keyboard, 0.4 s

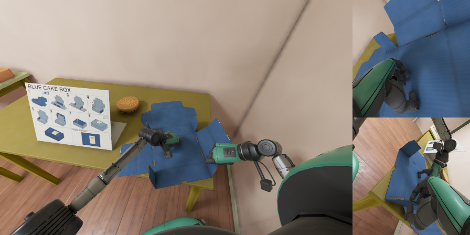R 175 519 253, -5 97 25, -99 -7 8, 2, tips 18 33 107, 19 56 108, 7 44 74, -10 41 66, -21 39 59. L -8 595 358, 0 100 0, -77 0 -64, 19, tips 15 -22 105, 17 -70 105, 6 -44 73, -10 -41 65, -21 -39 59. Base. Head -18 42. Camera 592, 1 70 71, 100 -2 0

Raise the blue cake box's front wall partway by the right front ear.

R> f6 x2 index 0 -2 0 L> z3
